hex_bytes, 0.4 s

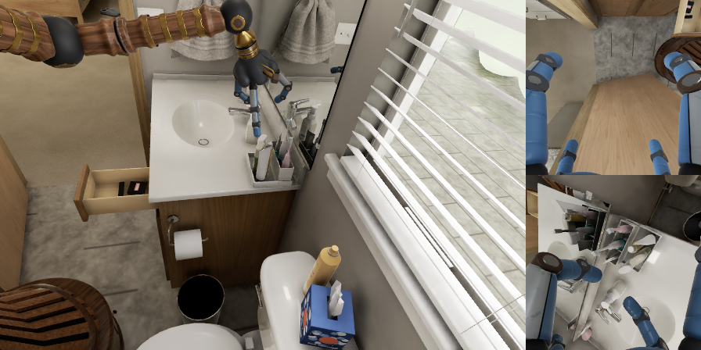R 75 461 850, 40 89 20, -91 35 22, 53, tips 0 -36 166, 146 0 158, 0 36 166, -146 0 158. L -842 170 1246, 0 100 0, 86 0 -51, 195, tips 0 110 179, 110 0 179, 0 -110 179, -110 0 179. Camera 909, 9 67 73, 99 -13 0

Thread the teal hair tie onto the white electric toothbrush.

8508BA783800800800BA7800800800800800800800800800800800800807806801800800800000800800800800800800800800800800800800
